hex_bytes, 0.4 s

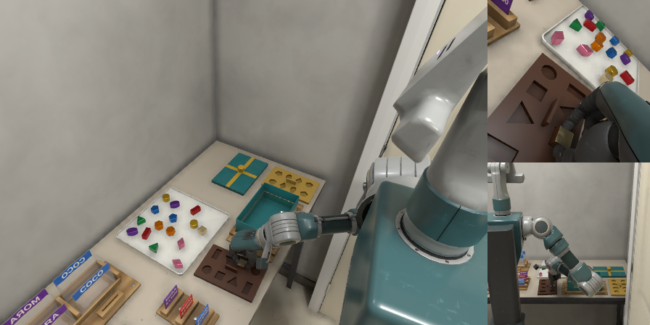R 25 801 524, 0 100 0, -91 0 42, 10, tips 15 29 124, 16 63 126, 6 45 65, -10 41 58, -21 41 53. Base. Camera 1628, 2 63 78, 100 -4 0

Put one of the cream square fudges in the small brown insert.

80380B805800800800DA87FE7C38047F4846804800800800800800800800800800800800800
